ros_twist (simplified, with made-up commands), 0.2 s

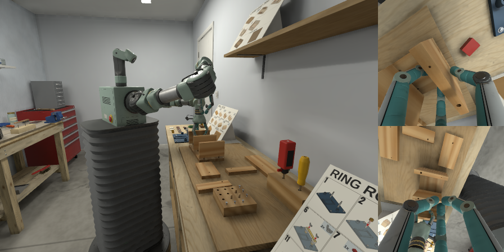R 326 -381 314, 0 0 -100, -71 70 0, 5, tips 0 -13 147, 9 5 147, -7 4 147. L 475 -192 112, 2 0 -100, 47 88 1, 42, tips 0 29 147, 25 -14 147, -25 -15 147. Base. Camera -374 -1095 462, 62 75 -22, 77 -64 -1

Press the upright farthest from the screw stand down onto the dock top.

right_twist: {linear: {x: 0.000, y: 0.000, z: 0.000}, angular: {x: 0.00, y: 0.00, z: 0.00}}
right_gripper: {position: 0.000}
right_thumb: {thumb_x: 0.000, thumb_y: 0.016, thumb_z: 0.000}
right_index: {index_x: -0.009, index_y: -0.008, index_z: -0.002}
right_middle: {middle_x: 0.009, middle_y: -0.003, middle_z: -0.002}
left_twist: {linear: {x: 0.000, y: -0.001, z: 0.077}, angular: {x: 0.00, y: 0.00, z: 0.00}}
left_gripper: {position: 0.042}
left_thumb: {thumb_x: 0.000, thumb_y: 0.000, thumb_z: 0.000}
left_index: {index_x: 0.000, index_y: 0.000, index_z: 0.000}
left_middle: {middle_x: 0.000, middle_y: 0.000, middle_z: 0.000}
cmd_vel: {linear: {x: 0.000, y: 0.000}, angular: {z: 0.00}}
